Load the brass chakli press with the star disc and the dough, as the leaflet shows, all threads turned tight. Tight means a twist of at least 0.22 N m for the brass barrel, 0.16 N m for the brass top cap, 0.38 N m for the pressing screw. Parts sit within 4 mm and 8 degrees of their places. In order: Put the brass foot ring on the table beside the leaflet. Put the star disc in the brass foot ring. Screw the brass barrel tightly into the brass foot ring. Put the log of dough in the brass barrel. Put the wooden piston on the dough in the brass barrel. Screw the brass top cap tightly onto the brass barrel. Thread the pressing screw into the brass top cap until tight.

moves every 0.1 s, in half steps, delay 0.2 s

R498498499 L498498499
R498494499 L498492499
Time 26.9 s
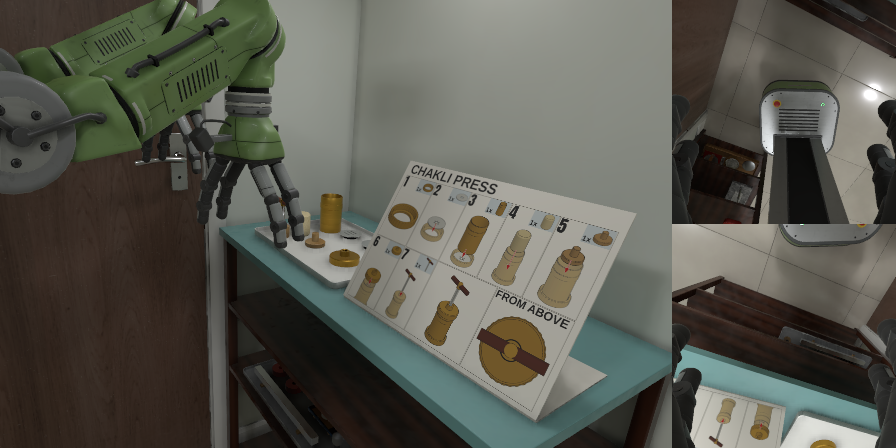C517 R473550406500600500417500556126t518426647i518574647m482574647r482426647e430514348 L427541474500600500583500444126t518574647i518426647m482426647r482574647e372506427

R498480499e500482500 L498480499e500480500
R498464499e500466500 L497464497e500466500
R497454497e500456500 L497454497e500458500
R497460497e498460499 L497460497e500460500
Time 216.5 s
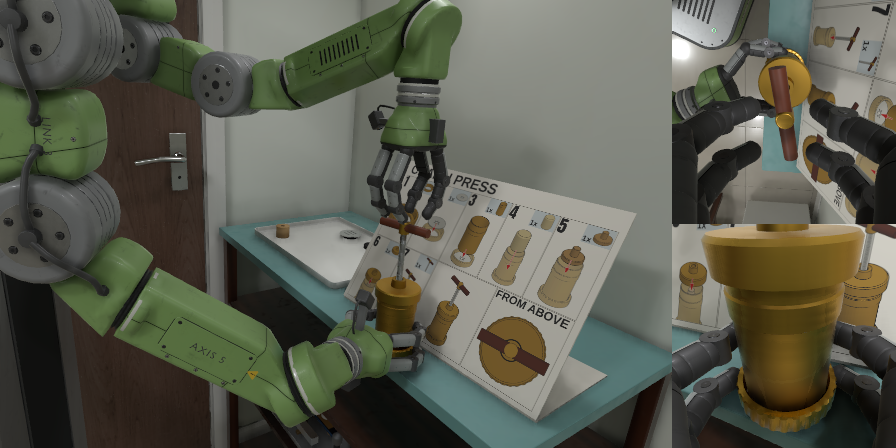C517 R529595416554518582584500445052t519468646i518535646m482542646r482460646e436536356 L529544416500600500566500575034t518525646i518475646m482475646r482525646e460504441

L497500500500390500500e501500499
L497498500500388500500e501500499
L497498500500388500500e500498500
L499498499500388500500
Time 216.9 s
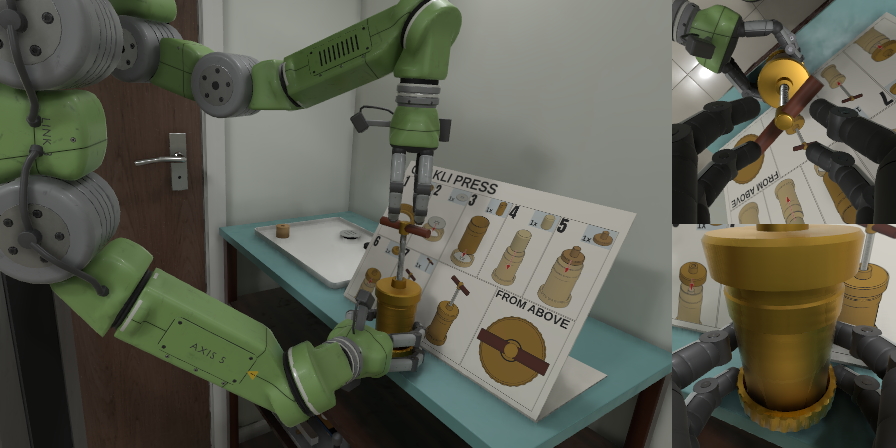C517 R529595416554518582583500445052t519468646i518535646m482542646r482460646e436536356 L529545416500600500492500600034t518525646i518475646m482475646r482525646e460504441

L499498499500390500500e501502499
Re499502499 L497498500500388500500e500496500
L497500500500388500500e499498501
L497500500500388500500e499502501
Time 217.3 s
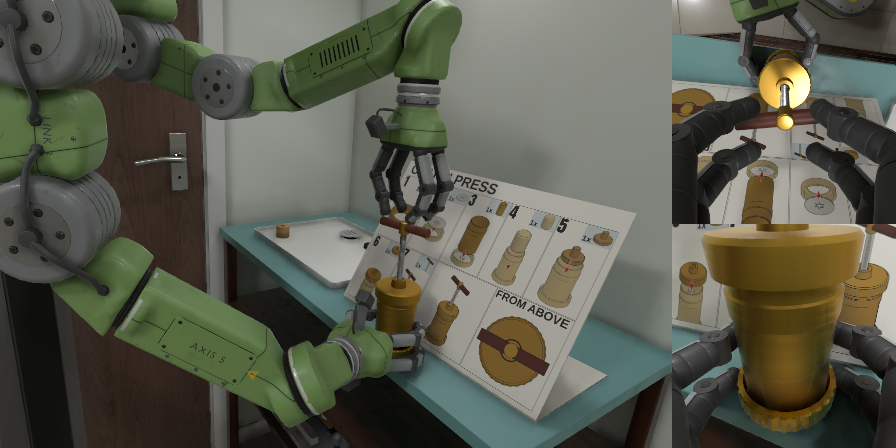C517 R529595416554518582583500445052t519468646i518535646m482542646r482460646e436535356 L530544416500600500422500563034t518525646i518475646m482475646r482525646e460504441

L497498500499390499500
L499498501500390500500
L499500501500388500500
L499506499500408500500
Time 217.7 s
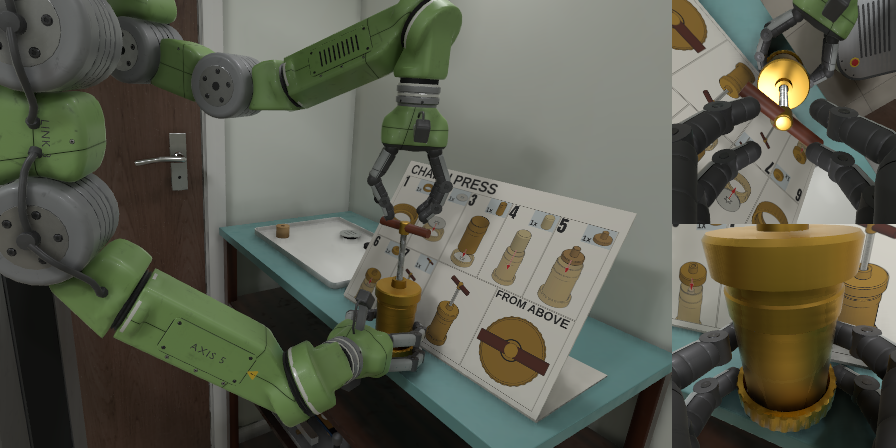C517 R529595416554518582583500445052t519468646i518535646m482542646r482460646e435536356 L529545416500600500401500487034t518525646i518475646m482475646r482525646e460506441

L497520500500446500500
L497524500500476500500
L497522500500492500500
L497514500
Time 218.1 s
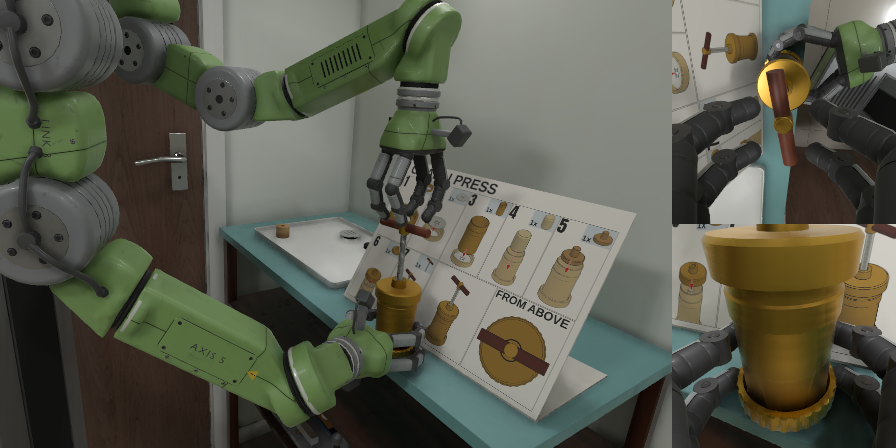C517 R529595416554518582583500445052t519468646i518535646m482542646r482460646e435536356 L529547416500600500422500437034t518525646i518475646m482475646r482525646e461511440

L497506500
hold
hold
Lt500498500i500502500m500502500r500498500
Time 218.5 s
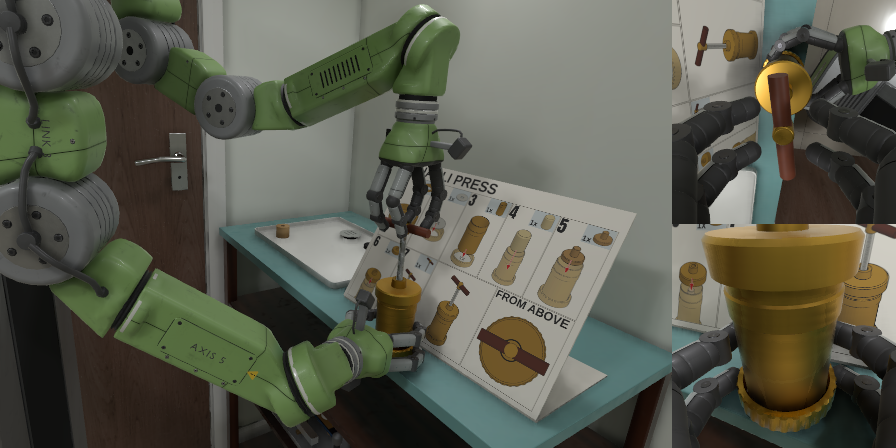C517 R529595416554518582583500445052t519468646i518535646m482542646r482460646e435536356 L529550416500600500424500435034t518525646i518475646m482475646r482525646e461513441

Lt500495500i500504500m500504500r500496500
hold
Lt500496500i500504500m500504500r500496500
Lt500496500i500504500m500504500r500496500
Lt500496500i500504500m500504500r500496500
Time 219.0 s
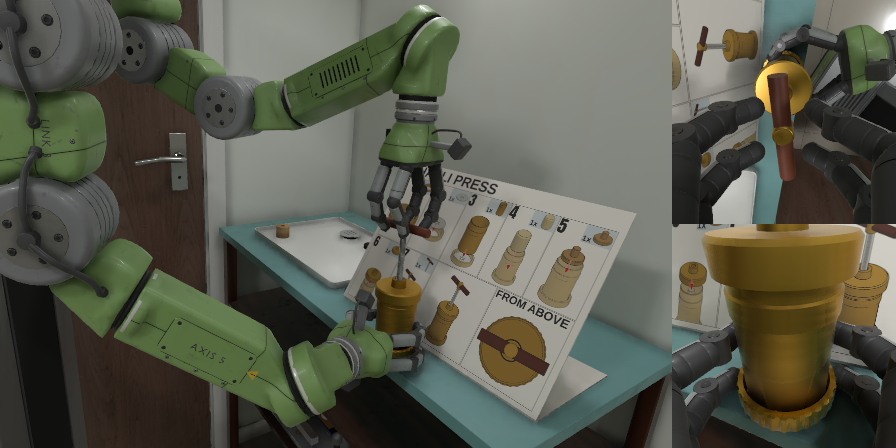C517 R529595416554518582583500445052t519468646i518535646m482542646r482460646e435536356 L529550416500600500424500436025t518520646i518479646m482479646r482521646e461513441

Lt500496500i500504500m500504500r500496500
Lt500496500i500504500m500504500r500496500
Lt500496500i500504500m500504500r500496500
Lt500496500i500499500m500504500r500496500
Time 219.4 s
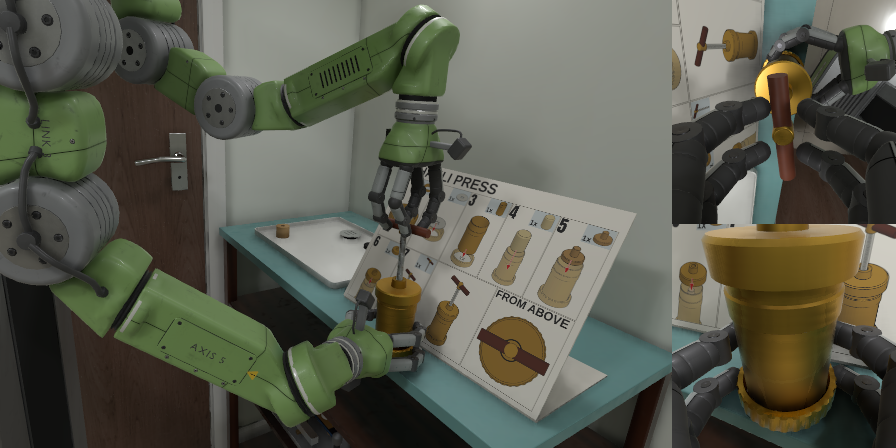C517 R529595416554518582583500445052t519468646i518535646m482542646r482460646e435536356 L529550416500600500423500436015t518515646i518483646m482484646r482517646e461513441

Lt500496500m500504500r500501500
Lt500496500m500504500r500501500
Lt501500500m500504500
Lt500494498i500510497m500509497r500490497
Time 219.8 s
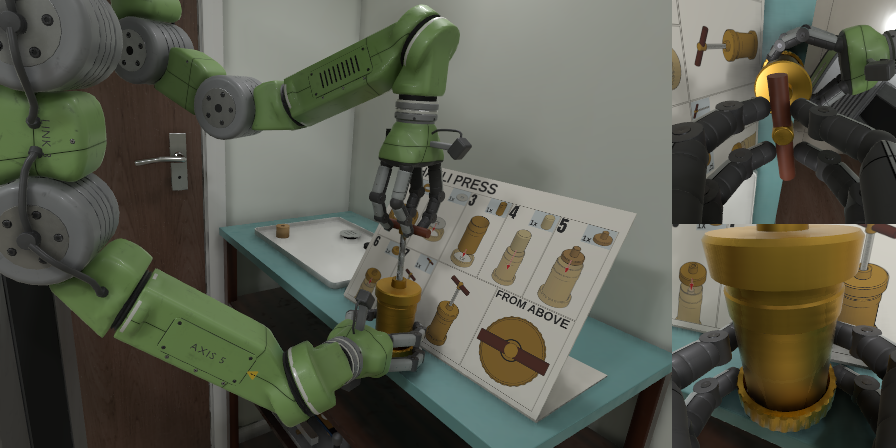C517 R529595416554518582583500445052t519468646i518535646m482542646r482460646e435536356 L529550416500600500423500436012t518511647i518482646m482488647r482516647e461513441

Lt500482490i500527487m500525486r500472486
Lt500471482i500540475m500538473r500459474
L499498499501508499500t500470480i500542472m500541470r500458471
L499498501501546499500i500541473
L499498501500588500500
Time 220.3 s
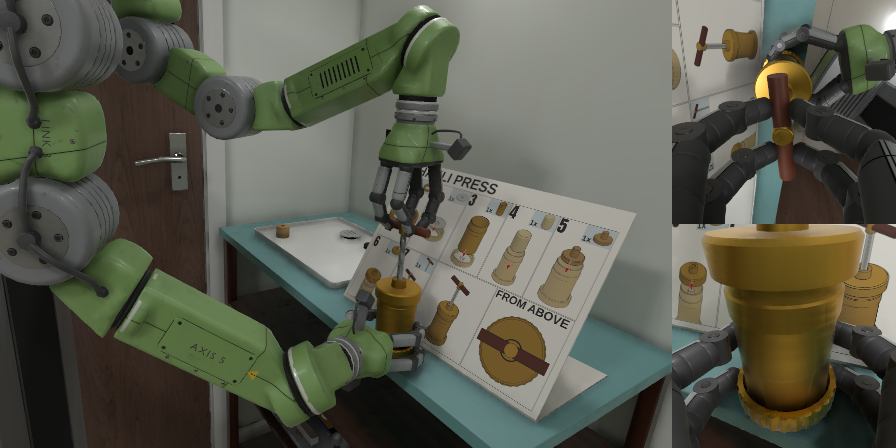C517 R529595416554518582583500445052t519468646i518535646m482542646r482460646e435536356 L529550416500600500423500436007t519509646i518486645m482490645r482513646e461513440

L499498501500610500500
L499498501500614500500
L499498501500614500500
L499498501500614500500
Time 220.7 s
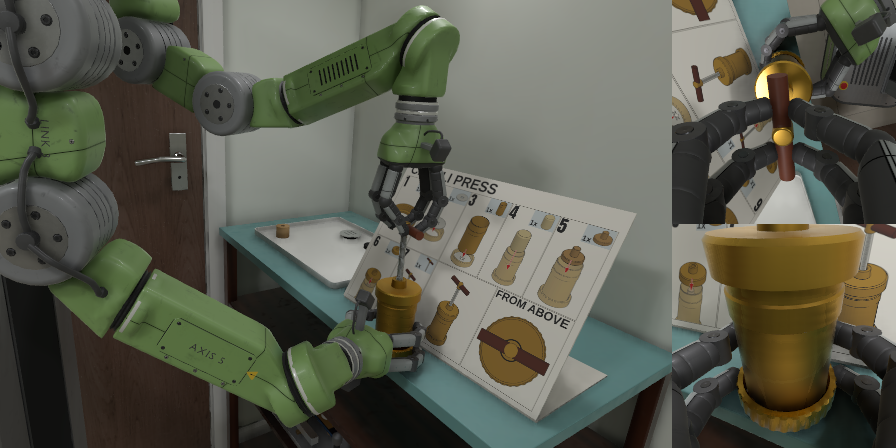C517 R529595416554518582583500445052t519468646i518535646m482542646r482460646e435536356 L529550416500600500400500493007t519508645i518486645m482490645r482513645e460510441

L499498501500616500500
Re503500500 L499498499500616500500e494476503
L499498499500614500500
L497498500500614500500
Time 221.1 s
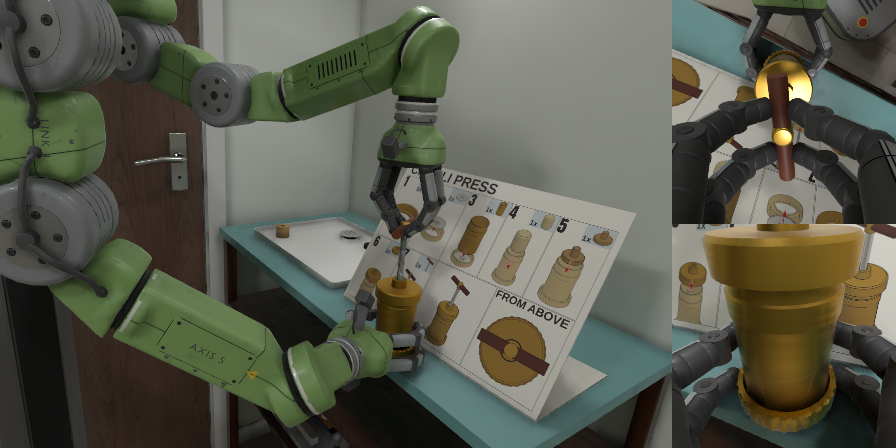C517 R529595416554518582583500445052t519468646i518535646m482542646r482460646e435536356 L529550416500600500428500569007t519508645i518486645m482490645r482513645e459506441

L497498500500614500500
L497498500500614500500
L499498499500614500500
L497498500500614500500
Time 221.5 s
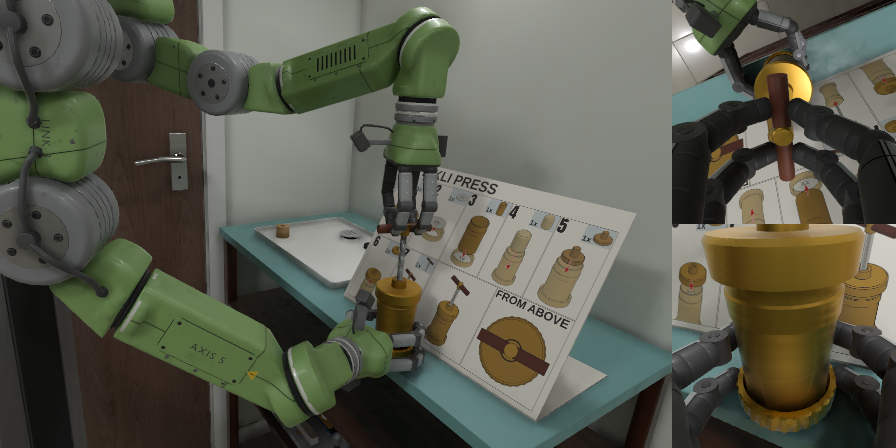C517 R529595416554518582583500445052t519468646i518535646m482542646r482460646e435536356 L529551416500600500503500600007t519508645i518486645m482490645r482513645e458502442

Re503500500 L497498500500616500500e499474501
L497500500500616500500
L497498500500616500500
L497498500500614500500
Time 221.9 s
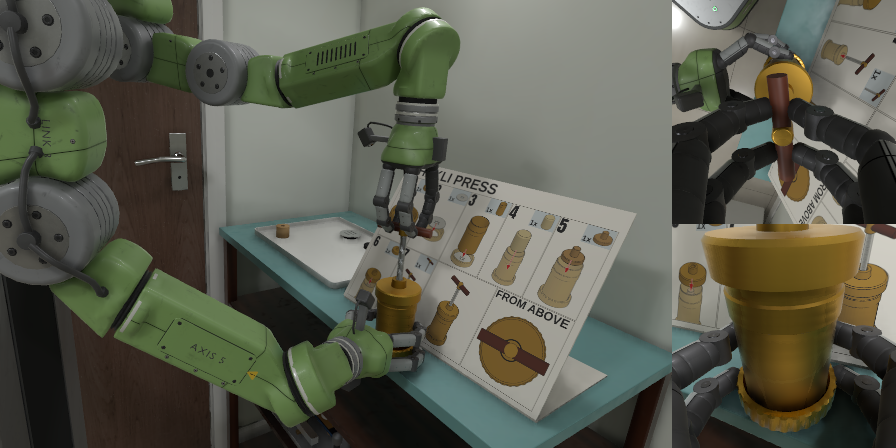C517 R529595416554518582583500445052t519468646i518535646m482542646r482461646e435536356 L530551416500600500576500565007t519508645i518486645m482490645r482513645e457498442

L497498500500614500500
L497498500500616500500e500492500
L497498500500616500500e500502500
L497498500500614500500
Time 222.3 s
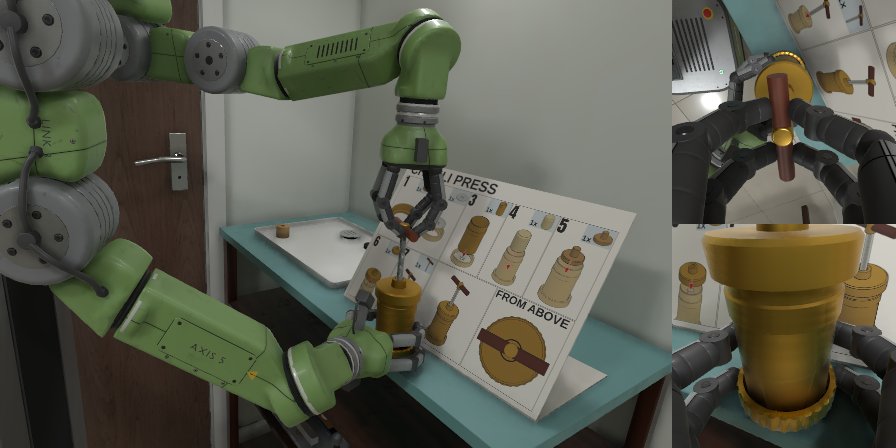C517 R529595416554518582583500445052t519468646i518535646m482542646r482461646e435536356 L530551416499600500599501488007t519508645i518486645m482490645r482513645e457495442

L497498500499614499500e500500500
Re504496501 L496498502499614499500
L496498502500614500500e500502500
Re504496501 L497498500500616500500
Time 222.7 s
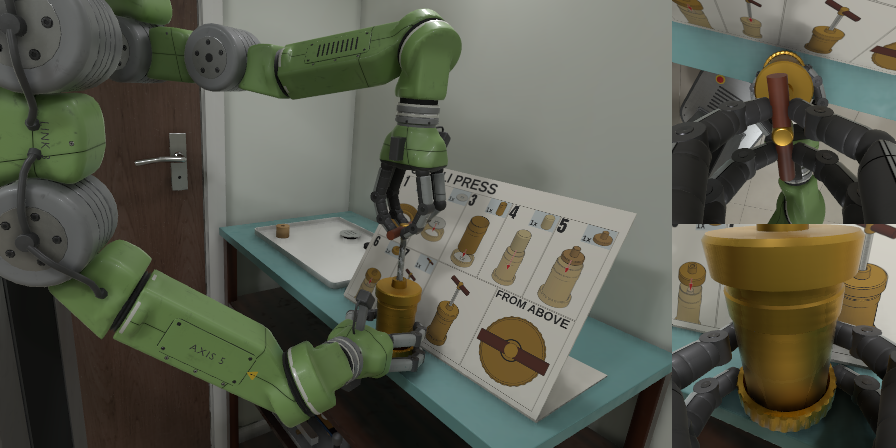C517 R529595416554518582583500445052t519468646i518535646m482542646r482461646e435536356 L530551416500600500558500418007t519508645i518486645m482490645r482513645e457495442

L499498501500616500500e500504500
Re506496500 L497498503500614500500
Re506498503 L497498503500614500500e500506500
L499498501499608499500
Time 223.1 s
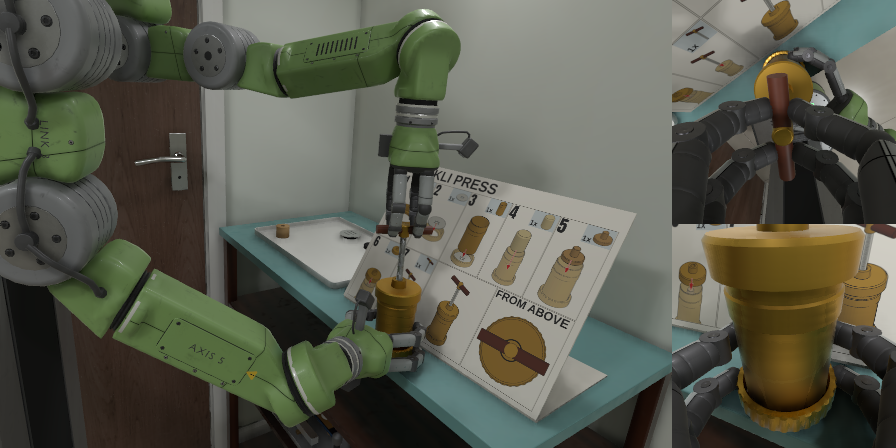C517 R529595416554518582583500445052t519468646i518535646m482542646r482460646e435536356 L529551416500600500478500402007t519508645i518486645m482490645r482513645e457494442

L499498501499570499500
hold
L499498501500504500500
hold
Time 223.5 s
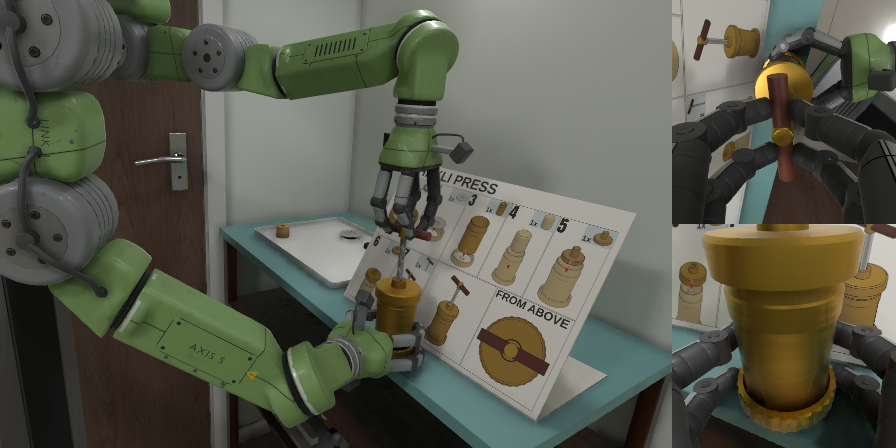C517 R529595416554518582583500445052t519468646i518535646m482542646r482461646e435536356 L529551416500600500426500433007t519508645i518486645m482490645r482513645e457495442

Lt500478487i501533481m501533479r501468481
Lt500492497i500512496m500512495r500488496
Lt500501500i500500501m500500501r500500501
Rt499533488i501453481m501450482r501548482 Lt500501500i500499500m500499500r500501500
Ri501453481m501450482r501548482 Lt500501499i500498499m500498499r500501499
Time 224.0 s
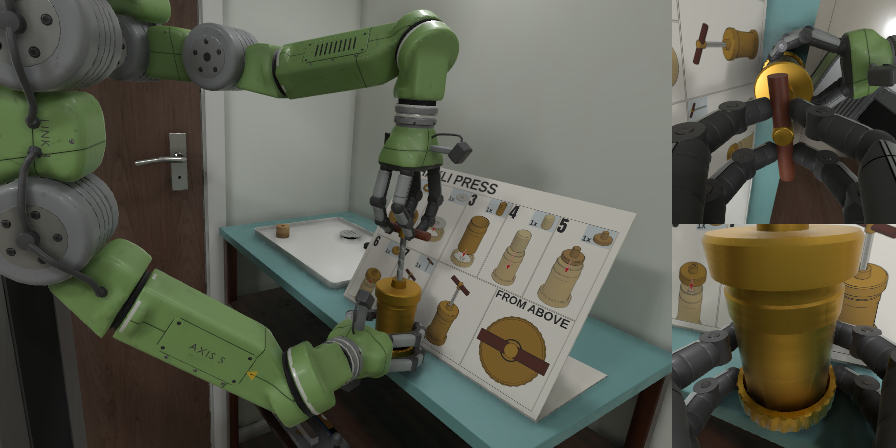C517 R529595416554518582583500445052t519468646i518535646m482542646r482461646e435536356 L529551416500600500426500433009t519510646i518485646m482489646r482514647e457495442

Ri501453481m501450482r501548482 Lt500501499i500498499m500498499r500501499
Ri501453480m501450482r501548482 Lt500506500i500494500m500493500r500504500
Ri501453480m501450482r501548482 Lt500515500i500488501m500488501r500512500
Ri501453480m501450482r501548482 Lt500513501i500490501m500488501
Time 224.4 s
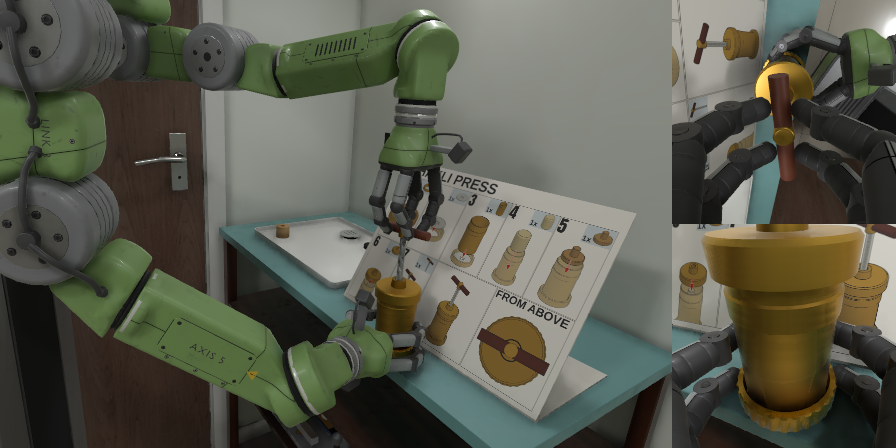C517 R529595416554518582583500445052t518468646i518535646m482542646r482461646e436536356 L529551416500600500426500433016t519513646i518482645m482486646r482517646e457495442

Ri501453480m501450482r501548482 Li500495500r500506500
Ri501453480m501450482r501548482
Ri501453480m501450482r501548482 Li500501500
Ri501453480m501450482r501548482 L497496500500498500500
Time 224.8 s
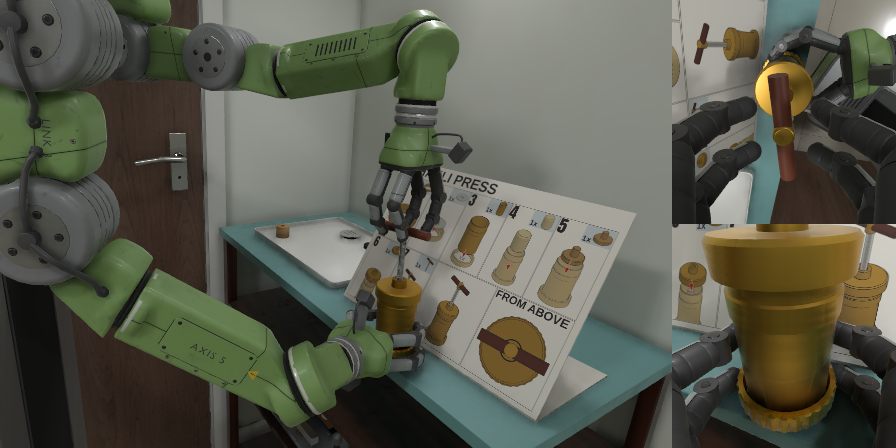C517 R529595416554518582583500445052t518468646i518535646m482542646r482461646e436536356 L529551416500600500426500433037t519526647i518473646m482474647r482526646e457495442

Ri501453480m501450482r501548482 L497484500500488500500
L499470499500472500500
L499470499500440500500
L497480500500408500500
L499490501500394500500
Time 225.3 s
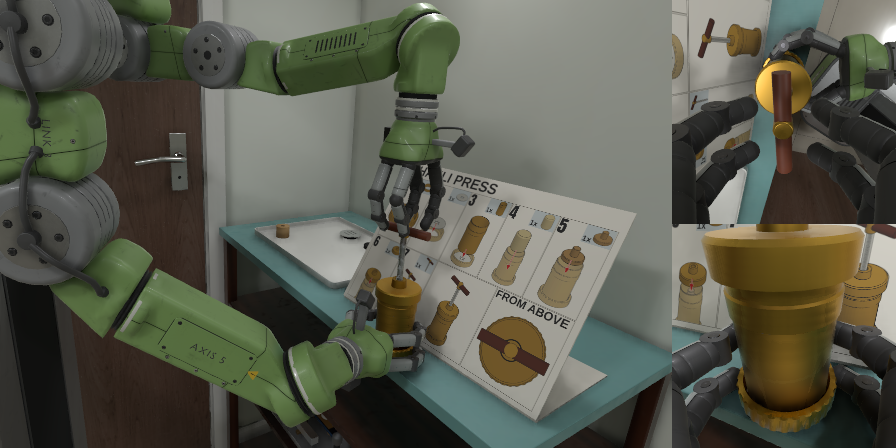C517 R529595416554518582583500445052t518468646i518535646m482542646r482461646e436536356 L530547416500600500437500422036t519526647i518474646m482474647r482526646e457494442

L499496501500390500500
L499498501500388500500
L497500500501388501500
L499500499501388501500
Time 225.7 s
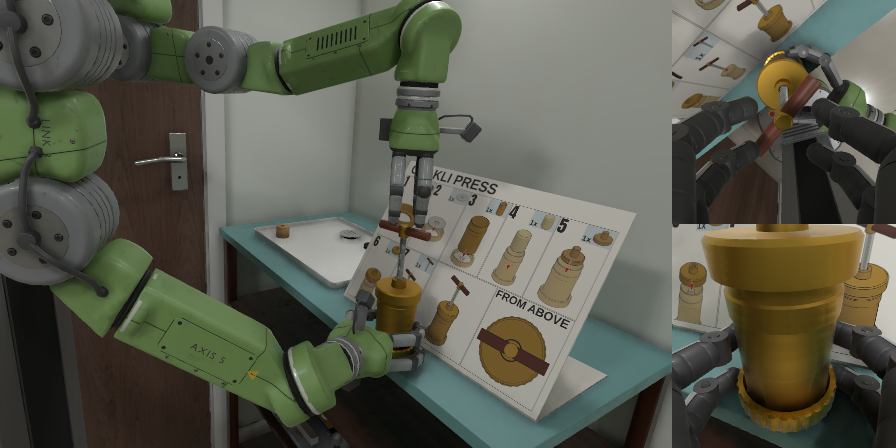C517 R529595416554518582583500445052t518468646i518535646m482542646r482461646e436536356 L529546416500600500509500400036t519526647i518474646m482474647r482526646e458497442

L499498499500388500500
L497498500500390500500
L497500500500390500500
L497500500500390500500
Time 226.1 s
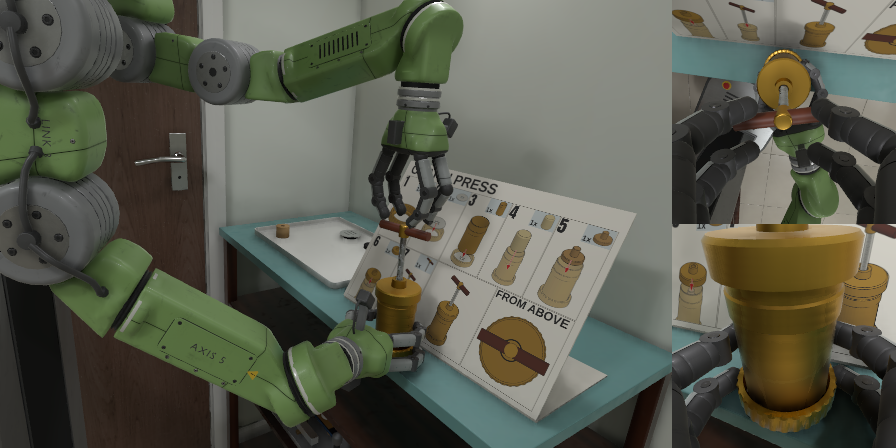C517 R529595416554518582583500445052t518468646i518535646m482542646r482461646e435536356 L530546416500600500578500438036t519526647i518474646m482474647r482526646e459501441

L497498500500388500500
L497498500500388500500e504512498
L499498499500388500500
L497500500500390500500e504502498
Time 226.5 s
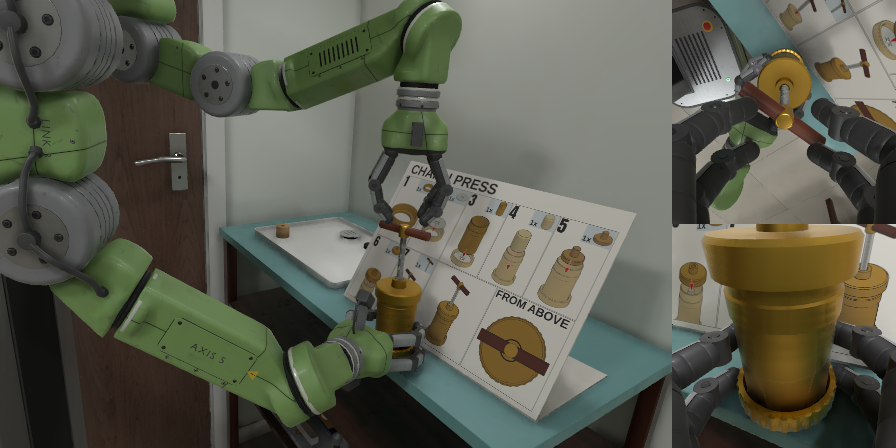C517 R529595416554518582583500445052t518468646i518535646m482542646r482461646e435536356 L529546416500600500599500514036t519526647i518474646m482474647r482526646e460505441

L497500500500390500500e501496499
L497500500500390500500e501496499
L497500500500390500500e501500499
L497498500500390500500e503500500
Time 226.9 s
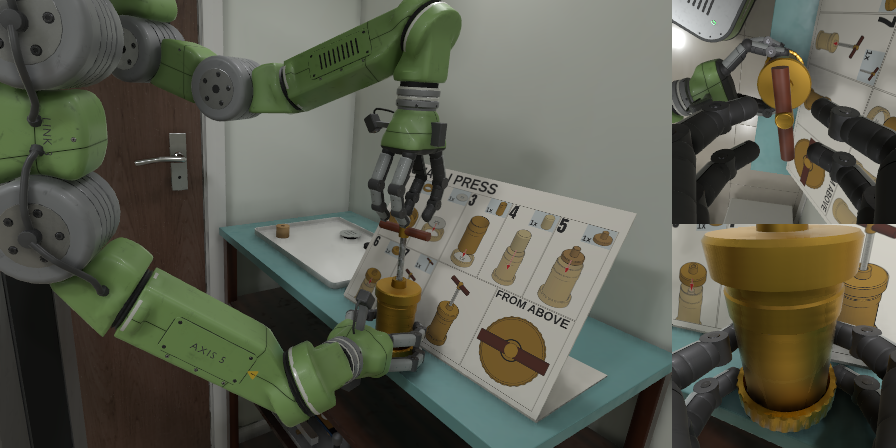C517 R529595416554518582584500445052t518468646i518535646m482542646r482461646e436536356 L529546416500600500558500581036t519526647i518474646m482474647r482526646e460506441

L497498500500388500500e503502500
L497498500500388500500e503502500
L499500501500388500500e501500501
L499498501500388500500e501500499
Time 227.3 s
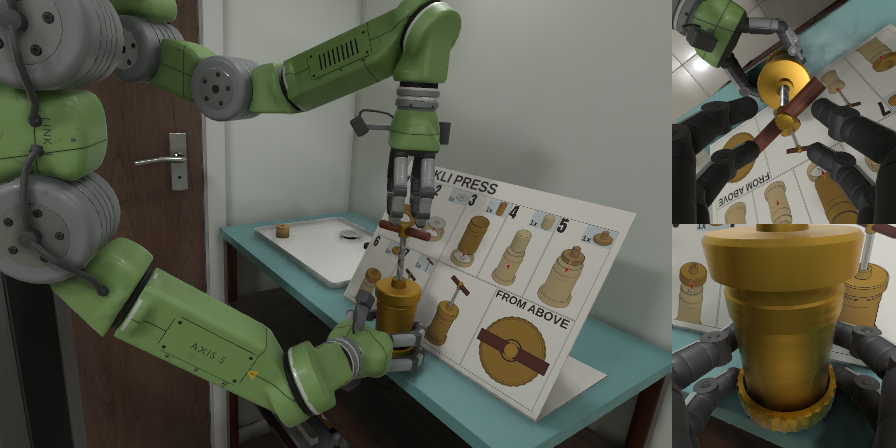C517 R529595416554518582583500445052t518468646i518535646m482542646r482461646e436536356 L529546416500600500482500598036t519526647i518474646m482474647r482526646e460506441

L497498500500390500500e501500499
L499498499499390499500e501500499
L499500499499390499500e500500500
L499500501500388500500
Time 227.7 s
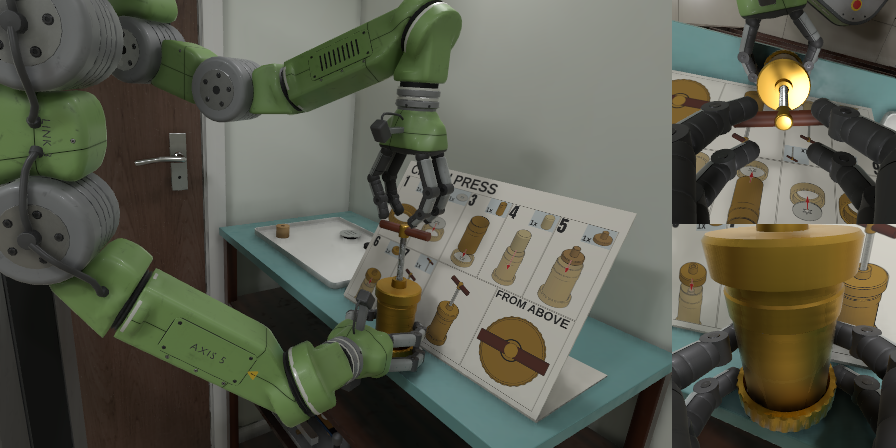C517 R529595416554518582583500445052t518468646i518535646m482542646r482461646e436536356 L529546416500600500416500555036t519526647i518474646m482474647r482526646e460506441

L496498502500388500500
L497498500500388500500
L499502499500396500500
L500512500500426500500
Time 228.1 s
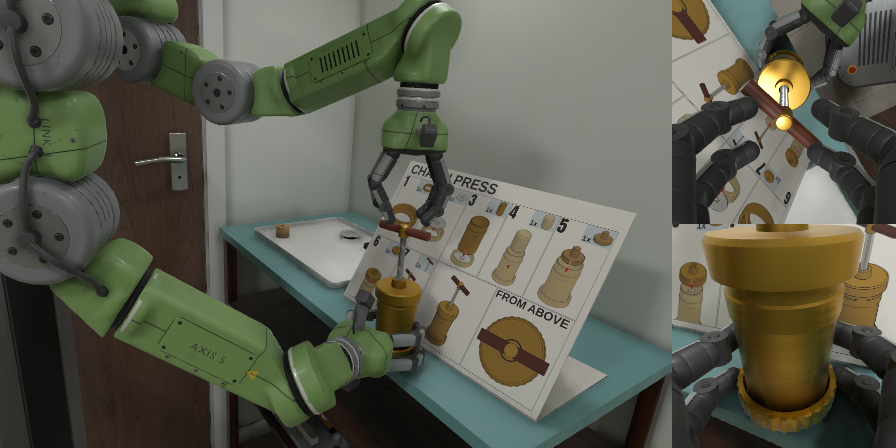C517 R529595416554518582583500445052t518468646i518535646m482542646r482461646e436536356 L529546416500600500403500476036t519526647i518474646m482474647r482526646e461509441

L497524500500462500500
L497524500500486500500
L497520500
L497510500
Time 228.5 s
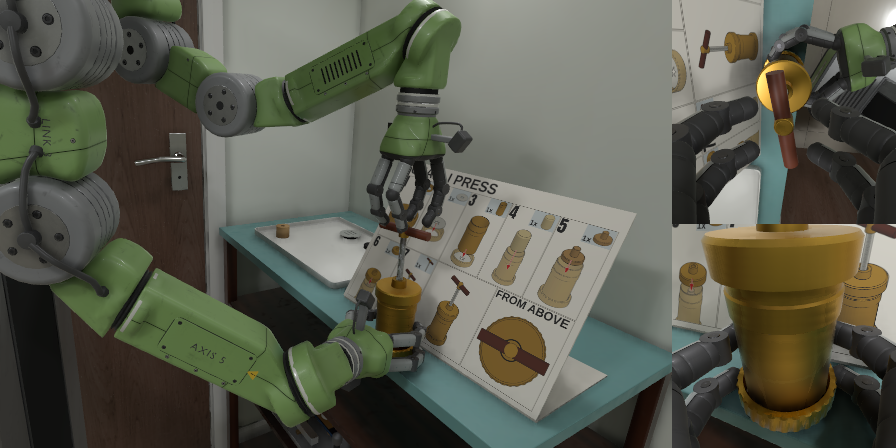C517 R529595416554518582583500445052t518468646i518535646m482542646r482461646e436536356 L529549416500600500423500436036t519526647i518474646m482474647r482526646e461513440

hold
hold
Lt500495500i500504500m500505500r500496500
hold
Lt500495500i500504500m500505500r500496500
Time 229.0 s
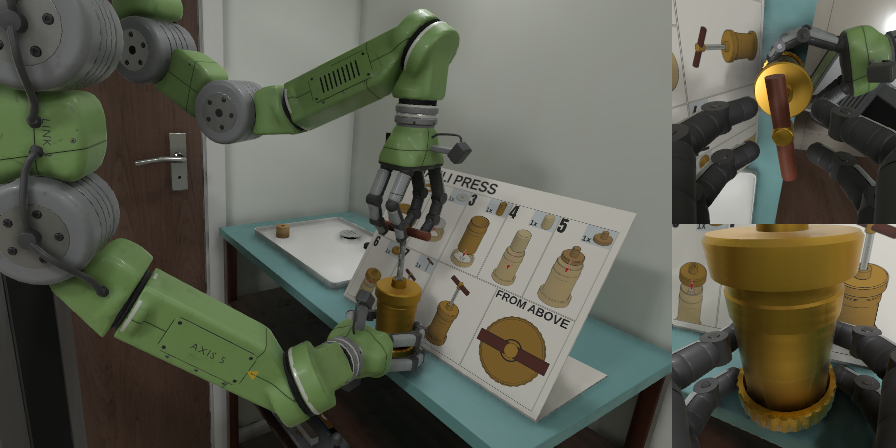C517 R529595416554518582583500445052t518468646i518535646m482542646r482461646e436536356 L529551416500600500424500435036t519526647i518474646m482474647r482526646e461514440

Lt500495500i500504500m500505500r500496500
Lt500495500i500504500m500505500r500496500
Lt500495500i500504500m500505500r500496500
Lt500495500i500504500m500505500r500496500
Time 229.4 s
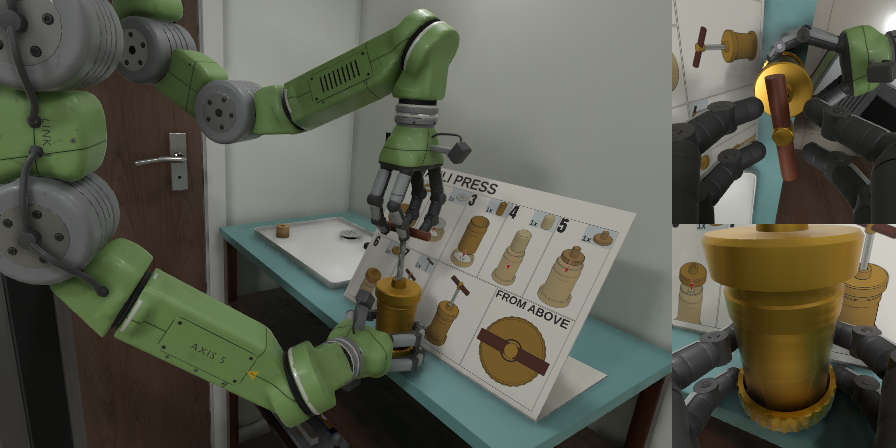C517 R529595416554518582583500445052t518468646i518535646m482542646r482461646e436536356 L529551416500600500424500436024t519519647i518479646m482480647r482521646e461514440

Lt500495500i500504500m500505500r500496500
Lt500495500i500504500m500505500r500496500
Lt500495500i500499500m500505500r500496500
Lt500495500i500499500m500505500r500501500
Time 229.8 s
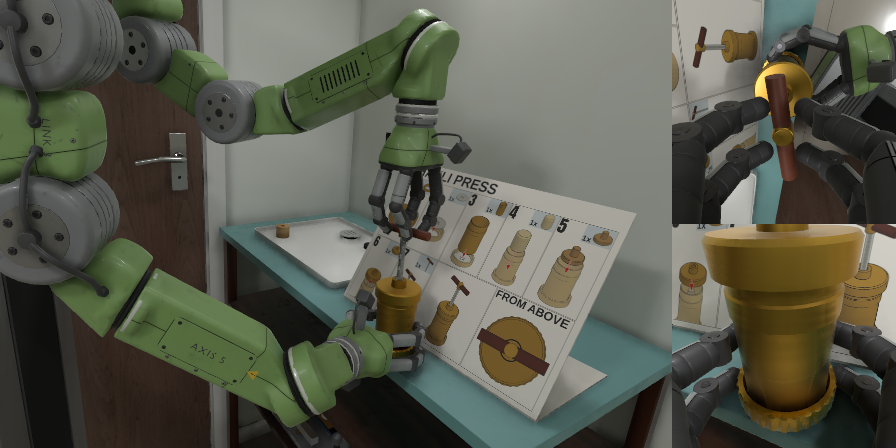C517 R529595416554518582583500445052t518468646i518535646m482542646r482461646e436536356 L529551416500600500424500435014t519513647i518483647m482486647r482517646e461514440

Lt500499500i500501500m500501500r500499500
Lt500489494i500519493m500518491r500482492
Lt500477486i500535481m500534478r500466481
Lt500469479i500544470m500543467r500457470
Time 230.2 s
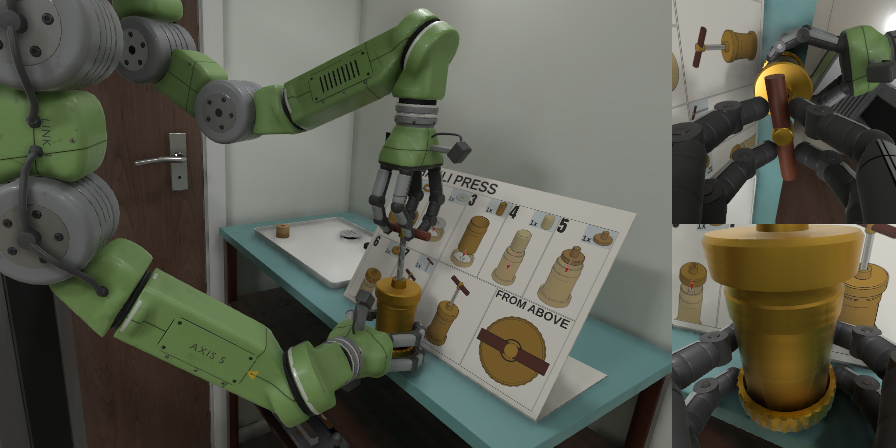C517 R529595416554518582584500445052t518468646i518535646m482542646r482461646e436536356 L529551416500600500424500436011t519510647i518482647m482488647r482516647e461514440

Li500543471m500542468r500458471
L499498501501524499500t500471481i500542472m500542469r500459472
L499498501501570499500
L499498501500602500500
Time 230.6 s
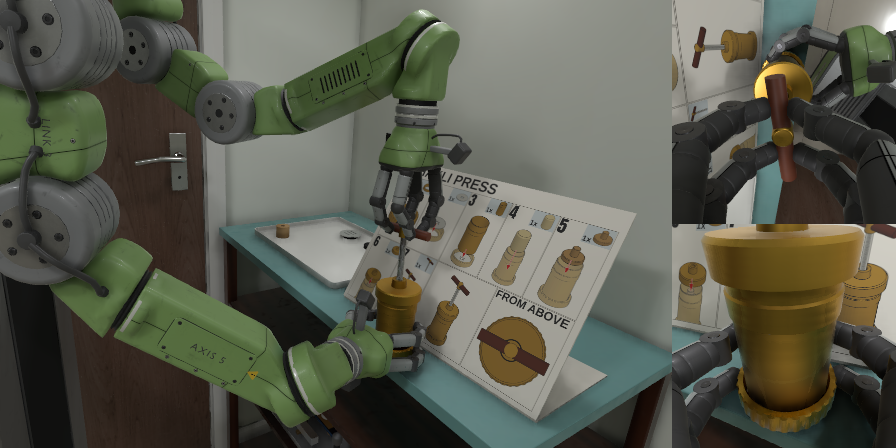C517 R529595416554518582583500445052t518468646i518535646m482542646r482461646e435536356 L529551416500600500423500437007t519508645i518485646m482490646r482513645e461514440

L499498501500614500500
L499498501500614500500
Re503502500 L499498501500616500500e494478503
L499498501500614500500
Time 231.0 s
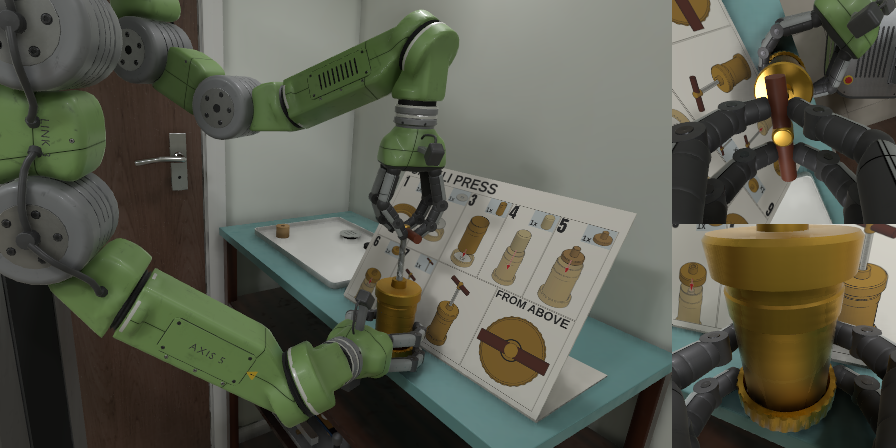C517 R529595416554518582583500445052t518468646i518535646m482542646r482461646e435536356 L529551416500600500400500503007t519508645i518485646m482490646r482513645e460512441

L499498501500614500500
L500498500500614500500
L500498500500614500500
L497498500500614500500
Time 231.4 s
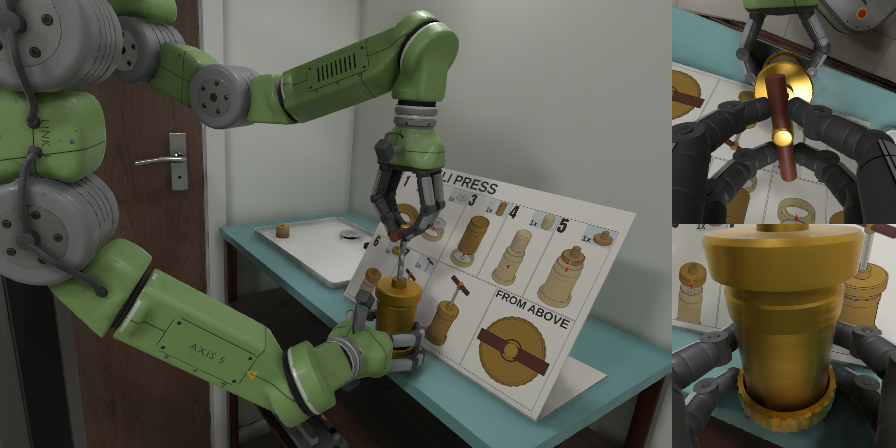C517 R529595416554518582583500445052t518468646i518535646m482542646r482461646e435536356 L529552416500600500435500576007t519508645i518485646m482490646r482513645e459507441

Re503500500 L497498500500616500500e496476502
L499498499500616500500
L499498499500614500500
L497498500500614500500
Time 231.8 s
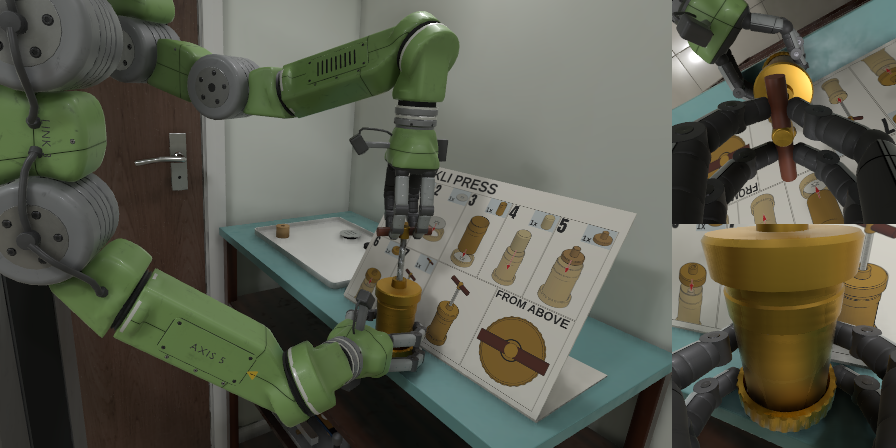C517 R529595416554518582583500445052t518468646i518535646m482542646r482461646e435536356 L529552416500600500513500599007t519508645i518485646m482490646r482513645e458503442

L497498500500614500500
L499498499500614500500
L497498500500614500500
Re501500501 L497498500500616500500e497476500
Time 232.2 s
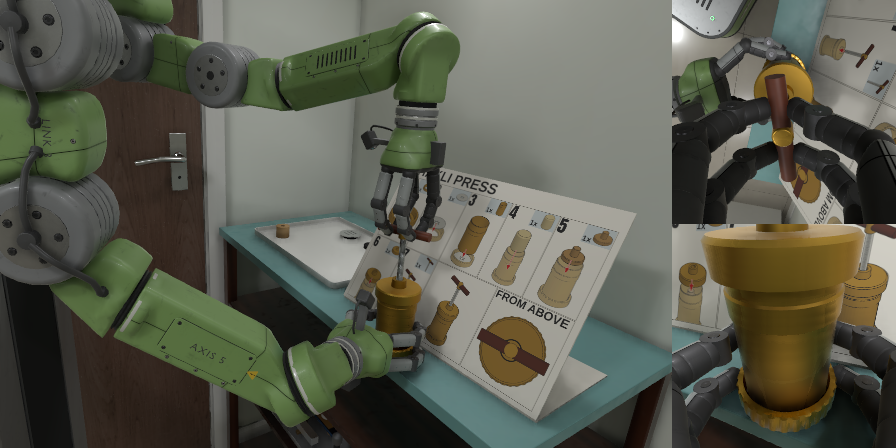C517 R529595416554518582583500445052t518468646i518535646m482542646r482461646e435536356 L530552416500600500582500557007t519508645i518485646m482490646r482513645e458500442

L497498500500614500500
L497498500500614500500
L497498500500616500500e500492500
L497498500500616500500e500502500
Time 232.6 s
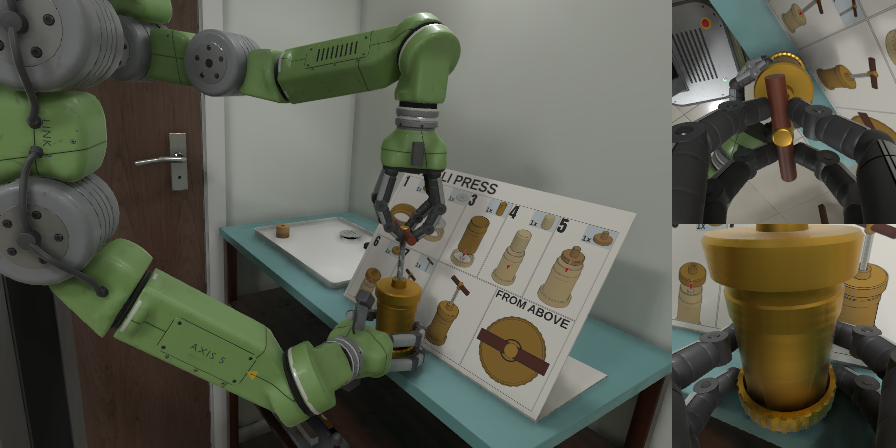C517 R529595416554518582583500445052t518468646i518535646m482542646r482461646e435536356 L530552416500600500598501478007t519508645i518485646m482490646r482513645e457495442

L497498500500616500500
L497498500500614500500e500500500
Re504496501 L496498502500614500500
L496498502500614500500e499502501
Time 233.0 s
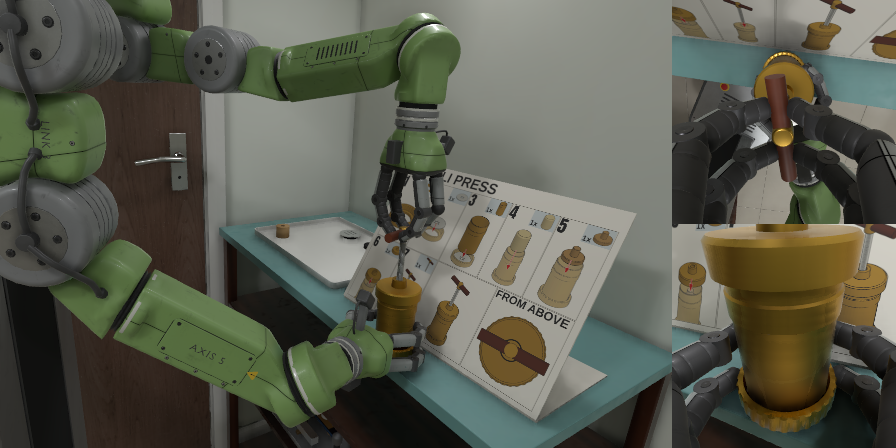C517 R529595416554518582583500445052t518468646i518535646m482542646r482461646e435536356 L530552416500600501549501413007t519508645i518485646m482490646r482513645e457495442

Re504496501 L496498502500614500500
L497498503500614500500e501506501
Re504496501 L499498501500616500500
L499498501500590500500e501498501
